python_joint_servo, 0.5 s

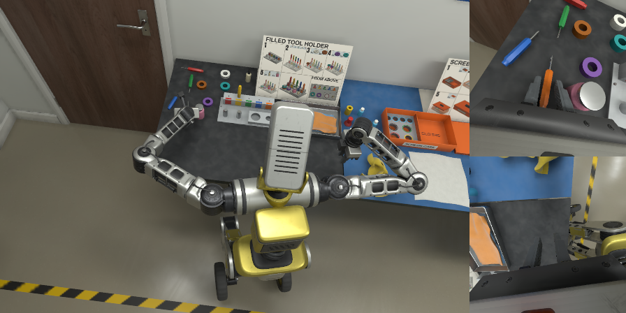R joints 115 95 -75 141 122 -115 -33, 208 -325 182, 0 0 -100, -100 7 0, 25. L joints 88 54 -100 92 -124 46 51, 611 281 29, 67 -5 -74, -7 -100 0, 28. Torso joints 303. Base. Camera -418 274 1387, 48 -12 -87, -13 -99 6
right.servo_j([2.006, 1.660, -1.315, 2.467, 2.123, -2.011, -0.575])
right.gripper.move(0.025)
left.servo_j([1.531, 0.942, -1.751, 1.613, -2.160, 0.806, 0.883])
left.gripper.move(0.028)
torso.move(0.303)
base.move(0.000, 0.000, 0.000)

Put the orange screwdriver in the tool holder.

right.servo_j([2.006, 1.660, -1.314, 2.466, 2.124, -2.011, -0.575])
left.servo_j([1.504, 0.929, -1.753, 1.592, -2.182, 0.782, 0.895])
